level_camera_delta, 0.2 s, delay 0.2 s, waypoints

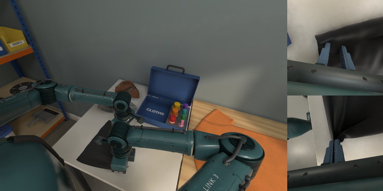R -52 563 242, 0 100 0, 11 0 99, 2. L -67 585 416, -1 100 1, -58 0 -81, 26. Base. Camera 605, 3 64 77, 100 -5 0

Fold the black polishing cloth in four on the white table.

R500500500502500500502 L500502500500498500500 B500501500
